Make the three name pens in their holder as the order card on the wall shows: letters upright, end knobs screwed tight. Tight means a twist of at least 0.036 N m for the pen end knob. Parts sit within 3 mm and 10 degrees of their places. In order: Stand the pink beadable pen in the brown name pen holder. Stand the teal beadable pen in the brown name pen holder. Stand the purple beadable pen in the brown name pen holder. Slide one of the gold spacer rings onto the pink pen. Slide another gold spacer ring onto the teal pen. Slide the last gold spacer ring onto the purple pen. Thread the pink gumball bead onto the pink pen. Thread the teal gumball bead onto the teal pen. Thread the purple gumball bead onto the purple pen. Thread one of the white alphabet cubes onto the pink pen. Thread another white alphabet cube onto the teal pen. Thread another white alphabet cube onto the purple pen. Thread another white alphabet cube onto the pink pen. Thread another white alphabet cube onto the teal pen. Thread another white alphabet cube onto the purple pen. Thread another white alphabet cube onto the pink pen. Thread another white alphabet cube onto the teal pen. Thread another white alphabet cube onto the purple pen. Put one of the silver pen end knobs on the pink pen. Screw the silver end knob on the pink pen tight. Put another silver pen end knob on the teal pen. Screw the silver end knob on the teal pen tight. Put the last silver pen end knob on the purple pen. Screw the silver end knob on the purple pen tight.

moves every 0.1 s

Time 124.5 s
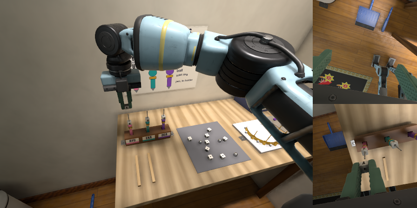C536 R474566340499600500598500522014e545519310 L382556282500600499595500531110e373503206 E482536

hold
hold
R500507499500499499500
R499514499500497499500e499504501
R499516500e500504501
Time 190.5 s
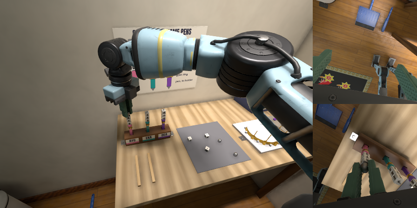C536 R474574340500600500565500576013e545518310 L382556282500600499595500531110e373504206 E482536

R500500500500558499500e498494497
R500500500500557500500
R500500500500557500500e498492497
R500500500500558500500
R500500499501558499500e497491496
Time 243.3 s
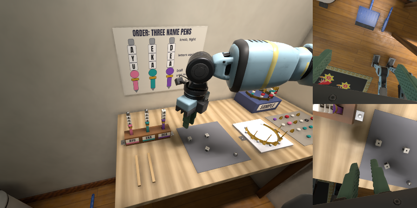C536 R532583333500600500571500571021e601519304 L382556282501600499595500531110e373504206 E482536

R531510492499451500500e529513488
R531510492500451500500e529513486
R531510492500451500500e528513485
R532510492500451500500e527512483
R532510492499450500500
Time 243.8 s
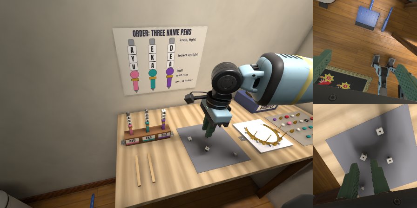C536 R549588328500600500486500599021e617527296 L382556282500600499595500531110e373504206 E482536

R531510492499450500500
R531509492500451500500
R531510492500451500500
R531510492500450500500e521511477
R531510492500450500500
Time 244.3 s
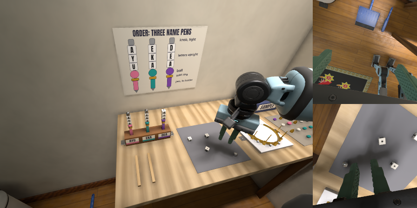C536 R566594324500600500412500548021e630534284 L382556282500600499595500531110e373503206 E482536

R531510492500451500500
R530512492500453500500
R525516494500462500500
R518519496500472500500
R509517498500484499500
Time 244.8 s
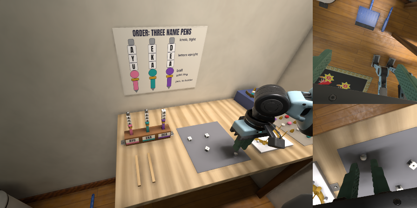C536 R579602321500600500402500481021e638542272 L382556282500600499595500531110e373504206 E482536

R503512499500494500500
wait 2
R500500500
hold
R500501500
R499508500
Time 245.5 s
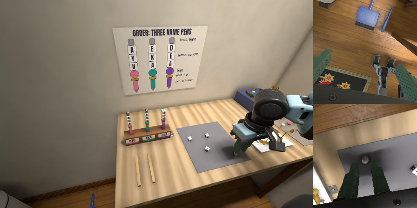C536 R579604320500600500402500478021e639542271 L382556282500600499595500531110e373504206 E482536

R499514501
R500516501
R500515500500500499500
R500511500
R500507500500500500500
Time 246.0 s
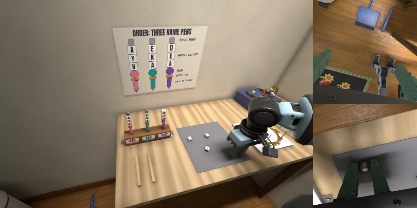C536 R579611321501600500402501478021e638543273 L382556282500600499595500531110e373504206 E482536

hold
hold
R500500500500500500487
hold
hold
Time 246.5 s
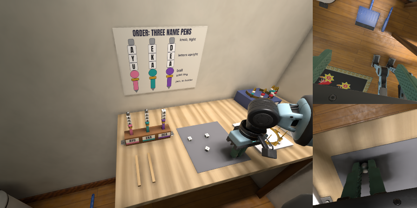C536 R579612321501600500402501478013e638543273 L382556282500600499595500531110e373504206 E482536

hold
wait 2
R500486500500499501500
R497472501500498501500
R485466506500494500500e493487512 Le500500501
R471467511500489500500
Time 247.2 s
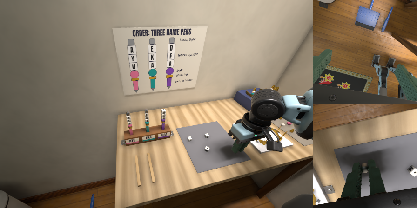C536 R576603322499600500403500474013e637541274 L382556282500600499595500531110e372504206 E482536

R461470515500487500500
R457475516500487500500
R456476517500488500500
R456476516500488500500
R456476516500488500500e465480528
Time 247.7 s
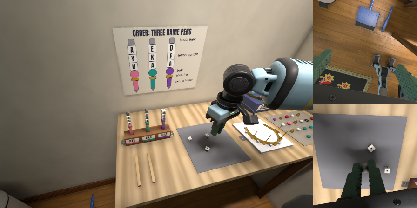C536 R554588330500600500412500452013e621530293 L382556282500600499595500531110e373504206 E482536

R456476516500487500500e463479525
R457476517500488500500e461482523
R457476517500488501500e460484520
R456476516500488501500e458485518
R456476516500488500500e458487515
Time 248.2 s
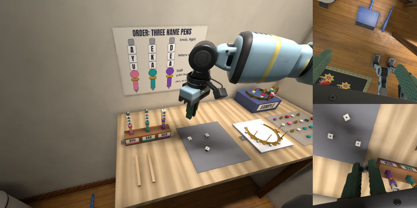C536 R530575339500600500426499433013e599520305 L382556282500600499595500531110e373504206 E482536

R457476516500488500500e455487513
R458477516500488500500
R465483513501490500500
R474491509501493501500
R486499506501496501500
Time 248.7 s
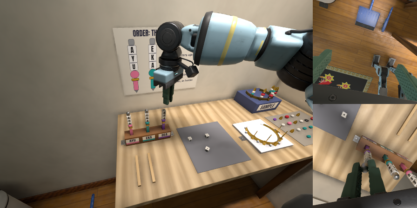C536 R510565347500600500440500420013e578516310 L382556282500600499595500531110e373504206 E482536

R494504503500498500500
hold
R500502500
hold
hold
hold
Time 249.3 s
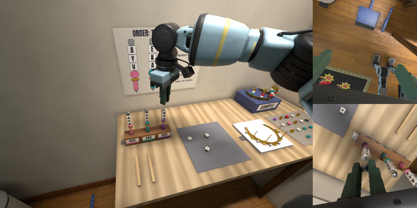C536 R509566347500600500441500419013e576517311 L382556282500600499595500531110e373504206 E482536

hold
R499507500
R498513499
R498516499
R499515500
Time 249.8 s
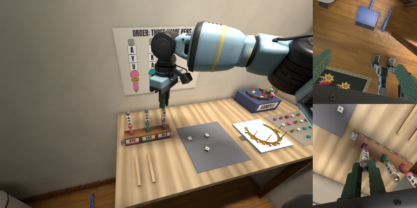C536 R508571347500600500441500419013e576519312 L382556282500600499595500531110e373504206 E482536

R500513500e501504501
R500509500e501501500
R500504500
hold
hold
R500502500500524500500
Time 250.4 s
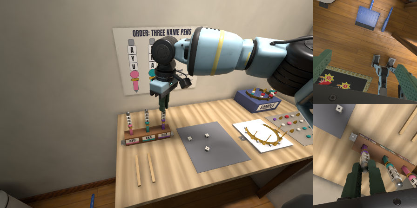C536 R508574347500600500441500419013e576520312 L382556282500600499595500531110e373504206 E482536

R500502500500548500500e500494498
R500502500500556500500
R500502500500557500500e499493498
R500502500500558500500
R500502499500558500500e498493498
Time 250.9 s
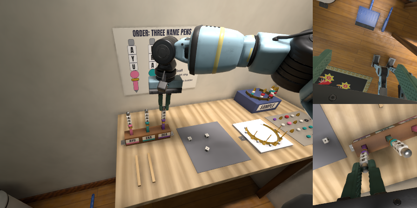C536 R508574347499600500400499504013e576517311 L382556282500600499595500531110e373504206 E482536

R500502499500558499500
R500502500499557499500e496493498
R500502500499557500500e496490497
R500502500500558500500
R500502499500558499500e496491497
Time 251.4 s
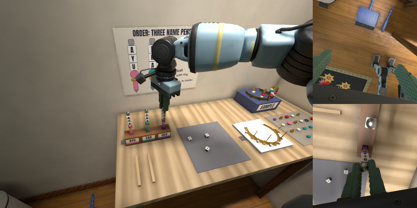C536 R508574347499600501456499590013e575512309 L382556282500600499595500531110e373504206 E482536

R500502499499558499500
R500502500500558500500e496490496
R500502500500557500500
R500503499499557499500e493490496
R501503499499557499500
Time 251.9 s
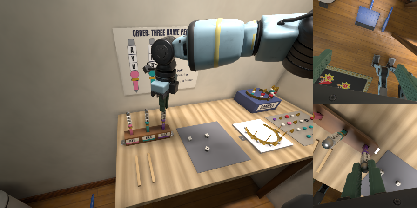C536 R508574347500600500558500581013e572507307 L382556282500600499595500531110e372504206 E482536

R501503500500557499500e494489495
R500503500500558500500
R500503499500558500500e491489495
R500503499499557499500
R500503499499554499500e491490494
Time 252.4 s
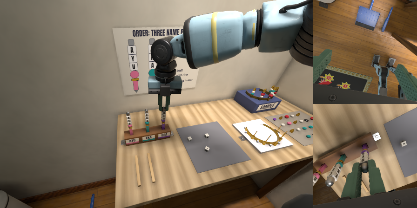C536 R508574347500600500599500488013e569501304 L382556282500600499595500531110e373504206 E482536

R501503500500551500500
R501503500500550499500e498496497
R500503500500550499500e501502501
R500503500500550499500
R500502500500550499500e501502501
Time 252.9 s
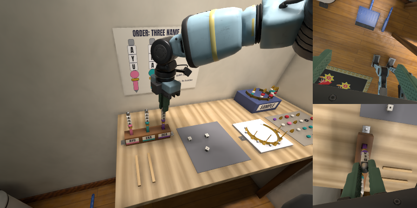C536 R508574347499600500548501412013e567499303 L382556282500600499595500531110e373504206 E482536

R500502500500545499500
R501502500500527500500
R501502499500509500500
hold
R500502500
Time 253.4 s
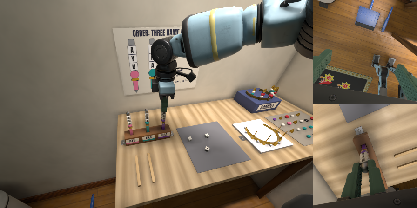C536 R508574347499600501507501400013e568498303 L382556282500600499595500531110e373504206 E482536

R500502500499494500510
R499501500499473500506e513522512
R499500500500452500500e523540520
R501499501500444500500
R501499501500443500500
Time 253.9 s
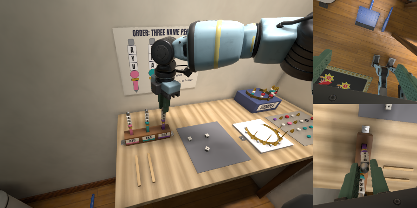C536 R508574347500600500561500421019e574510308 L382556282500600499595500531110e372504205 E482536

R500499500500443500500
R500500500500442501500
R500500500500442501500e504509503
R500500500500442500500
R499500500500443500500e500506502
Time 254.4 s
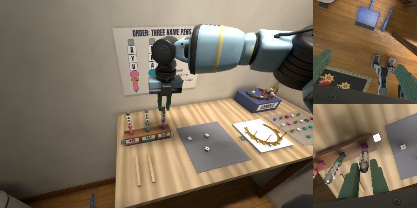C536 R508574347499600501599500517019e576516311 L382556282500600499595500531110e372504206 E482536

R500501500499443500500
R500500500500442500500
R500500500500443500500e501507502
R500500500500442500500
R500500500500442500500e501504501
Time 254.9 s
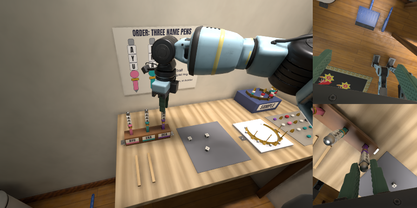C536 R508574347500600500531500595019e576520312 L382556282500600499595500531110e373504206 E482536

R500500500500443500500
R500499500500442500500
R500500500500442500500e499505502
R500501501500443500500
R500500500500443500500e500504501
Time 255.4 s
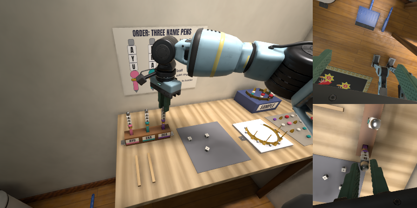C536 R508574347500600500431500573019e577523313 L382556282500600499595500531110e373504206 E482536

R500500500499442500500
R499500500500442501500e500503501
R500500500500442501500
R501500500500443500500
R500500500500443500500e500505501
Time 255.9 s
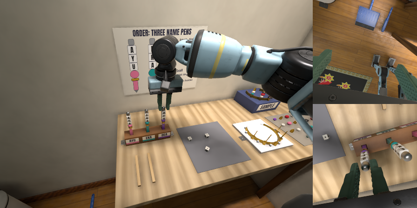C536 R508574347500600500404500473019e577526313 L382556282500600499595500531110e373504206 E482536

R499500500500443500500
R500499500500447500500
R500501500500468500500e500500500
R500501500500495500488
R500500500500525500500
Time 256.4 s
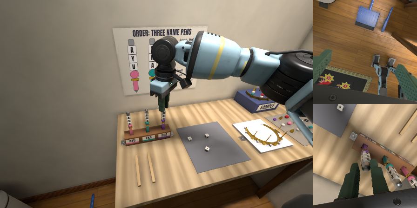C536 R508574347500600500442500419019e577527314 L382556282500600499595500531110e373504206 E482536

R500500500500547500500
R500500500500556500500e501497499
R500500500500558500500
R500500500500558500500e501493498
R500500500500558500500
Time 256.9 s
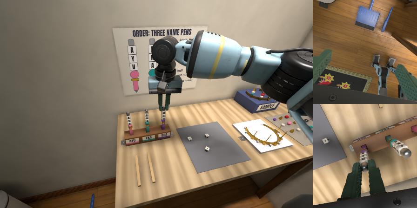C536 R508574347499600500400499504013e577525313 L382556282500600499595500531110e373504206 E482536

R500500499500557499500
R500500500500558499500e500494498
R500500500500558500500
R500500500500558500500e500493498
R500500500500557500500
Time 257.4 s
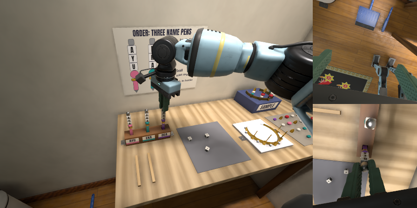C536 R508574347500600500457499590013e577522312 L382556282500600499595500531110e373504206 E482536

R500500500500557500500e499492498
R500500500499558500500
R500500500499558500500
R500500500500558500500e498492498
R500500500500558499500
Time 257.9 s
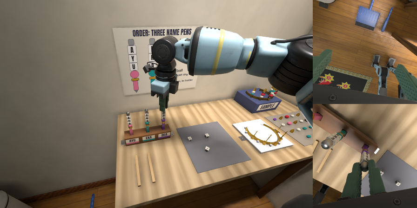C536 R508574347499600501559500581013e576519311 L382556282500600499595500531110e373504206 E482536

R500500499499558500500
R500500500500557500500e498493498
R500500500500557500500
R500500500500558500500e498491497
R500500500500558500500
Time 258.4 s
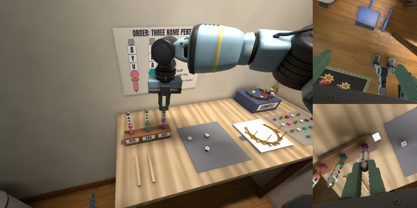C536 R508574347500600500599500486013e575515310 L382556282500600499595500531110e373504206 E482536

R500500500500558500500e497491497
R500501500500557500500
R500501500500557500500e497490496
R500501500500558499500
R500501500500553499500
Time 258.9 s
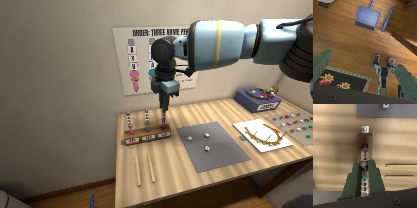C536 R508574348500600500534500406013e574510308 L382556282500600499595500531110e373504206 E482536

R501501500500531500500
R501501500500510500500
hold
hold
R500500500499476500510e500502501
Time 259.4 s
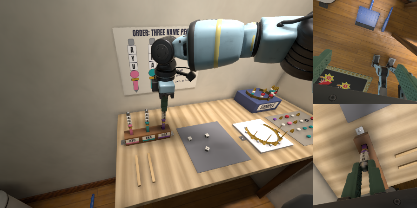C536 R508574348500600501507501400013e573509308 L382556282500600499595500531110e373504206 E482536

R500500500499451500506
R500500500500442501500e504509504
R500501500500443501500
R500500500500443500500e502508503
R500500500500442500500
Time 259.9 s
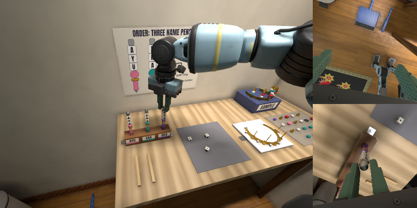C536 R508574347500600500588500452019e575513310 L382556282500600499595500531110e372504206 E482536

R500499500500442500500
R500500500500443500500e500507503
R500500500500443500500
R500500500500442500500e502507502
R500500500499442500500
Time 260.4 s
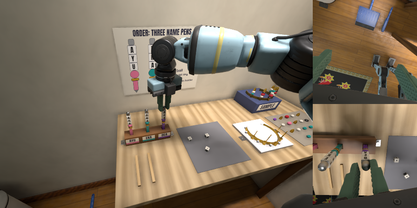C536 R508574347500600501584500554019e576518311 L382556282500600499595500531110e373504206 E482536

R500500500499442500500e500506502
R500501501500443500500
R500500500500442501500e501506502
R500500500500442501500
R500499500500442500500e501505501
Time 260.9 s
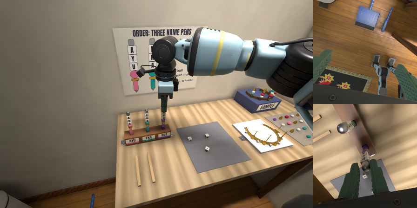C536 R508574348499600500491500600019e577522312 L382556282500600499595500531110e373504206 E482536

R500500500500443500500
R499500500500443500500e500505501
R500500500500443500500
R500500500500442500500e500504501
R500500500500442501500
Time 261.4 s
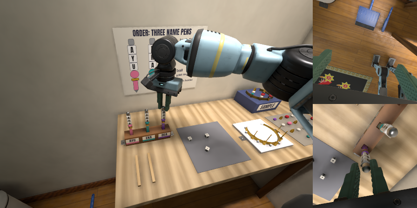C536 R508574347500600500408500539019e577525313 L382556282500600499595500531110e373504206 E482536

R500500500500442500500e499503501
R500501500500443500500
R500500500500443500500
R500500500500442501500e501504501
R500500500500446500500
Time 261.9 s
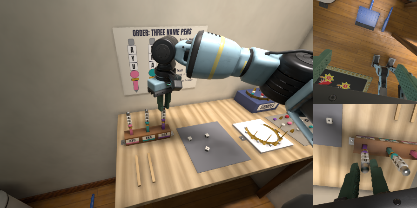C536 R508574347500600500422500437019e577527314 L382556282500600499595500531110e373504206 E482536

R500500500500466500500
R500501500500492500488
R500500501500522500500e500496499
R500500500500546500500
R500500499500556500500
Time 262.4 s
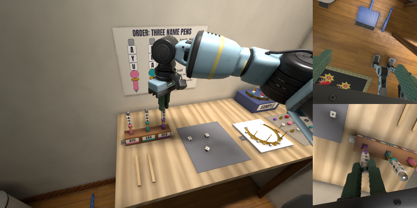C536 R508574348500600500419500441013e577527314 L382556282500600499595500531110e373504206 E482536

R500500500500557500500e499493499
R500500500500558500500
R500500500500558500500
R500500500500558500500e499494499
R500500500500558500500
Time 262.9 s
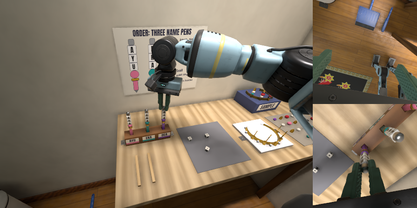C536 R508574348500600500410500544013e577524313 L382556282500600499595500531110e373504206 E482536

R500500500500557500500
R500500500500557500500e499495499
R500500500500558500500
R499500499500558500500e497493499
R499500500500558500500
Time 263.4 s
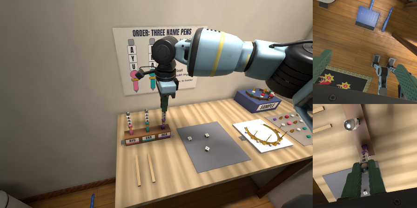C536 R508574348500600501496499600013e577521312 L382556282500600499595500531110e373504206 E482536

R500500500499558500500e499493498
R501500500499557500500
R500500500500557500500e498492498
R500500499500558500500
R500500499500558500500
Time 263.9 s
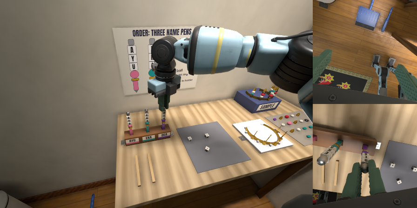C536 R508574348500600500586500551013e576518311 L382556282500600499595500531110e373504206 E482536

R500500500500558500500e497492498
R500500500500558500500
R500500500500557500500e498491497
R500500500500557500500
R500500500500558500500e497491497
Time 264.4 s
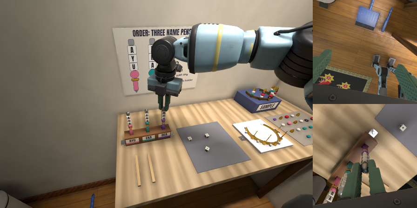C536 R508574348500600500585500448013e575513310 L382556282500600499595500531110e373504206 E482536

R500500500500558500500
R500500499500557500500e496489496
R500500499500553500500
R500500500500534500500
hold
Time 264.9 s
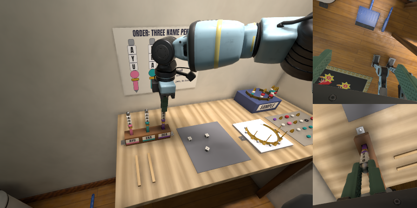C536 R508574348499600501509501400013e574509308 L382556282500600499595500531110e373504206 E482536

hold
hold
R500500499500476500510
R500500500500452500506e502507503
R500500500499443500500
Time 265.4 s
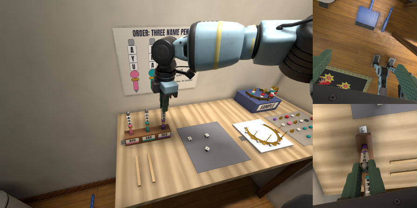C536 R508574347500600501541501409013e574510309 L382556282500600499595500531110e373504206 E482536

R500500500499443500500
R500500500500443500500e502508503
R500500500500442501500
R500500500500442501500e502507503
R500500500500442500500
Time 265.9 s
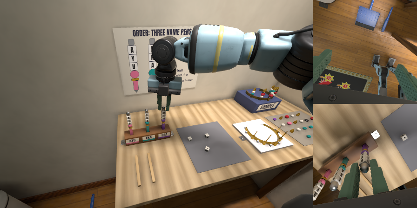C536 R508574347499600500600501493019e576516311 L382556282500600499595500531110e373504206 E482536

R500500500500442500500
R500501500500443500500e501507502
R500500501500443500500
R500499500500442500500e500506502
R500500500500443500500
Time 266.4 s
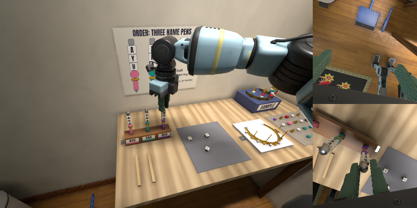C536 R508574347500600500553500585019e576519312 L382556282500600499595500531110e373504206 E482536

R500500500500443500500e500506502
R500500500500442500500
R500500500500442500500e499505502
R500501500500442500500
R500500500500442500500e501505501
